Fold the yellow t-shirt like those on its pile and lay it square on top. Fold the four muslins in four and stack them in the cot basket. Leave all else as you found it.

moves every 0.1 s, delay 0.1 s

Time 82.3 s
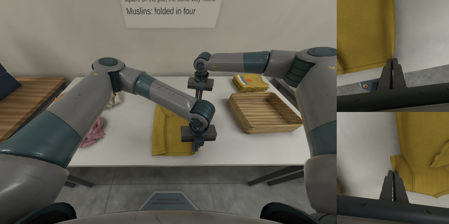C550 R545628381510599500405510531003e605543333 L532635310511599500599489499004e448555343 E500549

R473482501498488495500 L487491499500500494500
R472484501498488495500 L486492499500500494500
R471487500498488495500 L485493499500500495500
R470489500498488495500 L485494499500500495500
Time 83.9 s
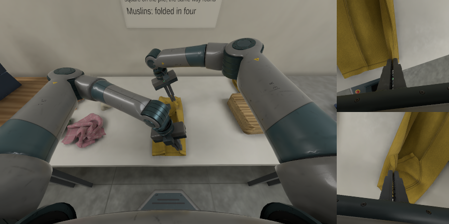C550 R507623384535594500410534473003e556542343 L513632310536593500593464499004e410562339 E500549

R484517500496489495500 L493507499500500495500
R487518500496489495500 L494508499500500495500
R491516500496490496500 L496508498500500495500
R493515499496491496500 L497507499500500496500
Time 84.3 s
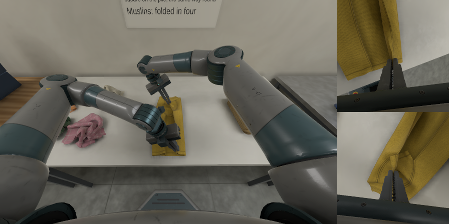C550 R501629384541591500416537460003e545547342 L510635310541591499591459499004e403567335 E500549

R496513499497493497500 L498506499500499496500
R498512499498494497500 L499505500e490505495
R500510499498495498500 L500505499500500497500
R500508499498496498500
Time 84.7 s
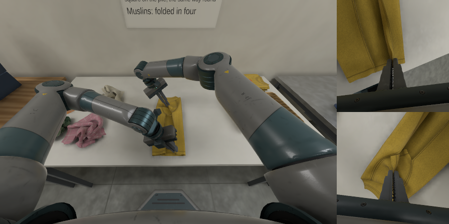C550 R499634384545589500422539451003e539551341 L509637310545589500589455500004e398571333 E500549

R500504499499497499500 L501502499
R501502499499498499500 L501501499
R501501499
hold
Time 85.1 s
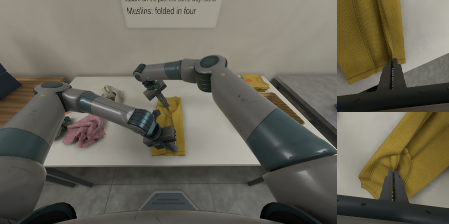C550 R499637384547589500425540447003e537553341 L509638310547588499588453499004e397572332 E500549

hold
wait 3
R502498499 L502499499
L503499499
hold
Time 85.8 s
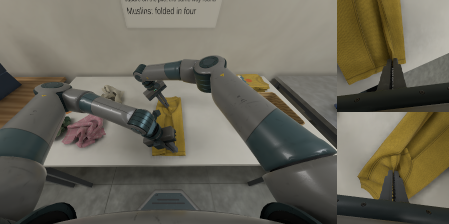C550 R499637384547588500425540447003e536553341 L509639310547588499588453499004e397572332 E500549

hold
hold
hold
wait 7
R501499498500500500510 L500500499500500500510
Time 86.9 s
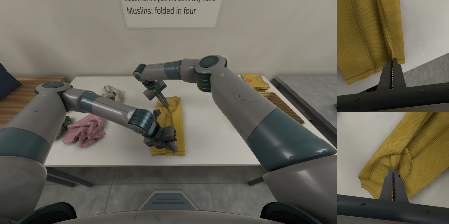C550 R499637384547588500425540447003e537553341 L510639310547588499588453499004e397572332 E500549

R500499498 L499499499
R499499499 L498499499
R498499499500500500509 L498499499500500500508
R497499499 L498499499
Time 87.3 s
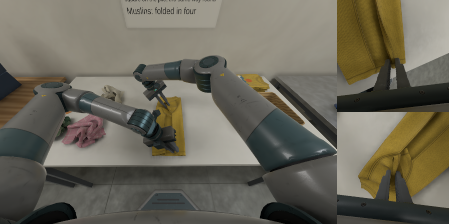C550 R499637384547588500425540447013e536553341 L509639310547588499588453499014e396572332 E500549

R497499499500500500504 L498499499500500500504
R498499499 L498499499
R498499499500500501500 L498499499
R499500498500500503500 L498500499500500502500
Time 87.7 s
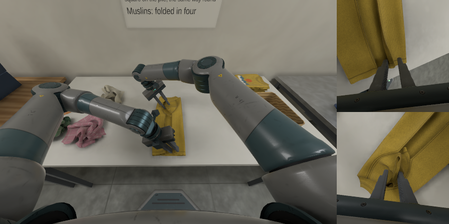C550 R497637384547588499425540447026e535553341 L508638310547588499588453499026e395572331 E500549

R499501498500500506500 L498500499500500506500
R498502498500500512500 L498502499500500512500
R497503497501500518500 L497502499501500517500
R496503497501500519500 L496502499501500519500
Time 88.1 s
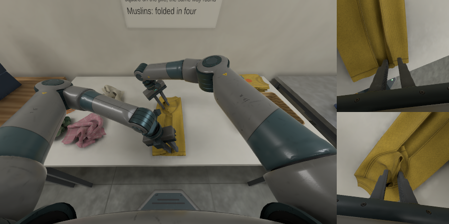C550 R496638384539592499422533447026e539553341 L507639310540592499592460500026e399569333 E500549

R495501496500500517500 L495501499501500518500
R494500496500500515500 L495500499500500516500
R493500496500500513500 L494500499500500514500
R491500495500500513500e523502501 L492499499500500515500e531482509
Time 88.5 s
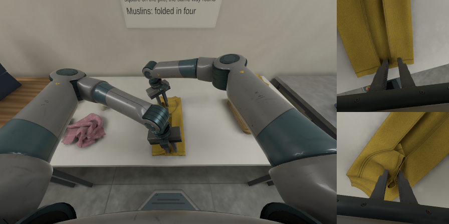C550 R494638383520598500417517447026e552552343 L505640310520598500598480499026e412563339 E500549

R489500493500500512500 L489499499500500515500e528482507
R486500492500500512500 L487498499500500513500e520483505
R485499491500500512500 L486497499500500510500
R484499491 L487495499500500506500
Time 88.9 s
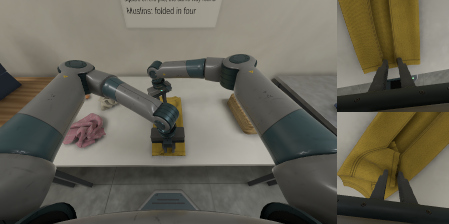C550 R490639381506600500415505447026e559553344 L501639310504600500600496499026e421557342 E500549

R485499491499500505500 L487494499
R484498491 L489492499
R485497491 L490490499
R486495492 L493488499
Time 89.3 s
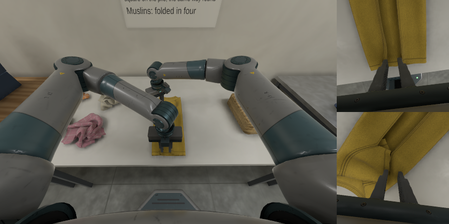C550 R485638379500600500415500447026e561554343 L497637310500600500600500499026e421554342 E500549

R489493493 L494487499
R491488494 L495487499
R493485495 L494486499
R496482496 L495486499
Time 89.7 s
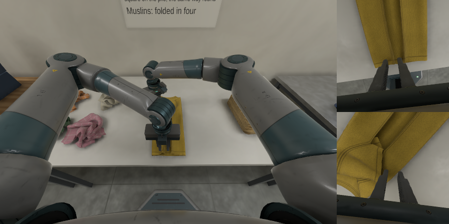C550 R481636377500600500415500447026e558553344 L495633310500600500600500499026e418550341 E500549

R498483497 L495486499
R500482498 L495487499
R501483498 L495487499
R502483498 L495487499
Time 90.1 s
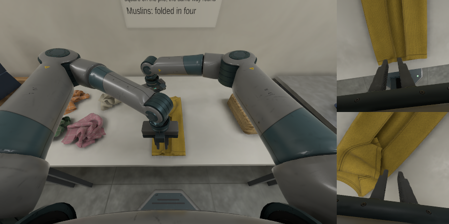C550 R480631376500600500415500447026e557550344 L493629310500600500600500499026e416547341 E500549

R502484497 L496487499
R503485498 L497488499
R503486498 L498489499
R503488499 L498491499
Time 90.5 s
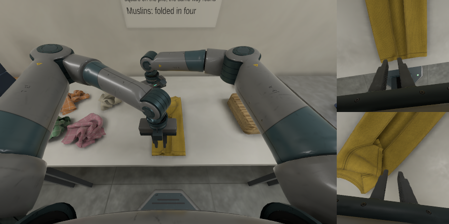C550 R480625375500600500415500447026e559546343 L491624310500600500600500499026e414544340 E500549

R502491499 L498493499
R502493499 L499495499
hold
R501497499 L500498499
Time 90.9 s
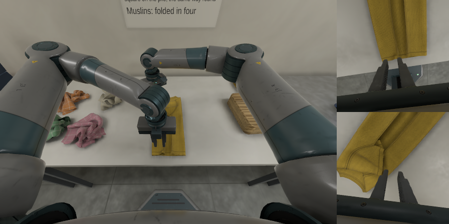C550 R481622375500600499415499447026e559545343 L490622310500600500600500499026e413542339 E500549

hold
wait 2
R503498499501502500500 L500499499500501500500
R507498499501504500500 L499499499500503500500
R513498498500507500500 L497499499500506500500
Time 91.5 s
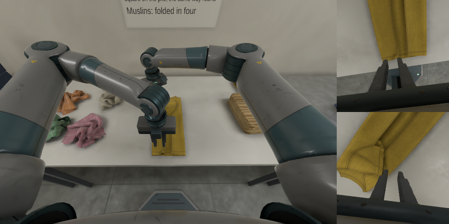C550 R481622375500600500415500448026e560544343 L490622310500600500600500499026e412542339 E500549

R519498497500510500500 L495499499501508500500
R527498496500515500500 L493499500501512500500
R532498496500518500500 L491500500500514500500
R532498495500518500500 L491500500500515500500
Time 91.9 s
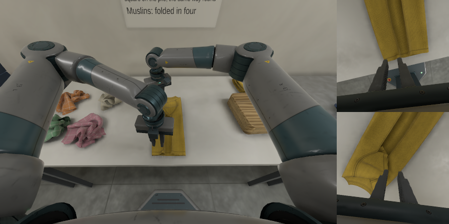C550 R488621375500600500408500460026e565543343 L488622310501600500599500488026e411541339 E500549

R529498494500517500500 L492500499500514501503
R525498493500516500500 L493499499500513501500
R524498493499515500500 L494499499500512500500
R523499492499515500500 L494499500500512500500
